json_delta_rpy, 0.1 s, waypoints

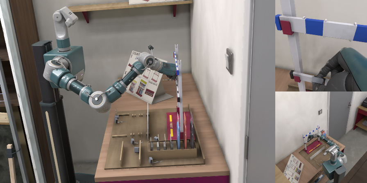R 675 38 278, 0 59 -81, 98 16 12, 1, tips 15 36 125, 16 57 125, 7 45 63, -10 43 56, -22 42 51. Base. Camera 1059 -1730 903, -30 88 -36, 95 29 -8

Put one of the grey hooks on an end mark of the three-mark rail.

{"arm": {"position": {"x": 6.8, "y": 1.5, "z": 0.8}, "rotation": {"roll": 1.7, "pitch": 1.7, "yaw": 1.8}, "grip": 0.00, "thumb": {"thumb_x": 1.9, "thumb_y": 13.6, "thumb_z": -4.4}, "index": {"index_x": 1.8, "index_y": -13.4, "index_z": -4.7}, "middle": {"middle_x": -0.1, "middle_y": -0.6, "middle_z": 0.5}, "ring": {"ring_x": -0.1, "ring_y": 0.3, "ring_z": -0.1}, "little": {"little_x": 0.6, "little_y": -0.4, "little_z": 0.3}}, "base": {"forward": 0.0, "left": 0.2, "turn_left": 0.0}}
